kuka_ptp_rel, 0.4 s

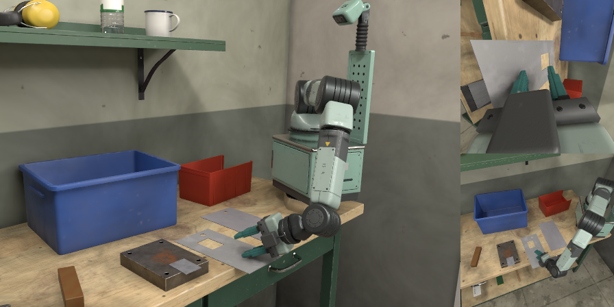R joints -66 79 -10 76 -50 67 61, 395 280 33, 56 -69 -46, 29 -36 89, 41. Camera 863 1242 505, -39 -89 -21, -92 40 2

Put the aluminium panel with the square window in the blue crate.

PTP_REL {A1 -1.83, A2 -2.11, A3 0.76, A4 -0.69, A5 1.47, A6 3.60, A7 -1.47}
GRIP(41.7)
